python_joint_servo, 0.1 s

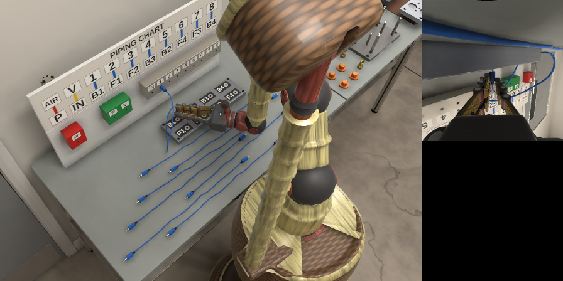R joints 17 37 50 94 114 89 -2, 592 93 77, 66 75 -4, -75 66 -1, 12. Torso joints 266. Base. Camera -272 497 1287, 48 -30 -83, -50 -87 2
arm.servo_j([0.299, 0.654, 0.867, 1.649, 1.996, 1.546, -0.041])
arm.gripper.move(0.012)
torso.move(0.266)
base.move(0.000, 0.000, 0.000)

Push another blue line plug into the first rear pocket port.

arm.servo_j([0.300, 0.675, 0.869, 1.630, 1.996, 1.549, -0.046])
arm.gripper.move(0.000)
